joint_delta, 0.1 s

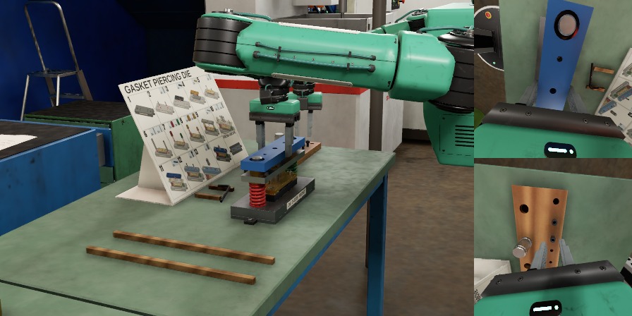R joints 96 62 -109 93 -88 76 -75, 598 -434 76, 0 0 -100, -97 -26 0, 26. L joints 99 19 -103 104 -85 78 -6, 512 0 132, 0 0 -100, 100 -1 0, 58. Torso joints 655. Base. Camera -46 1349 513, 42 -87 -26, -90 -43 -3

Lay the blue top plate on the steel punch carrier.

L499498498499498500501490 B500500500
